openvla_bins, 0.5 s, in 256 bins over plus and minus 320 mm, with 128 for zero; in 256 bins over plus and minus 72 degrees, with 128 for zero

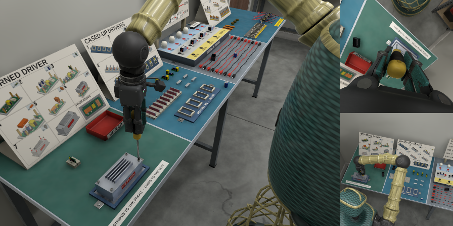R -100 29 778, -2 78 62, -16 61 -77, 31. Base. Camera 726, 3 -78 -62

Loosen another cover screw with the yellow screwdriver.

128 128 128 131 47 64 58 128 128 128
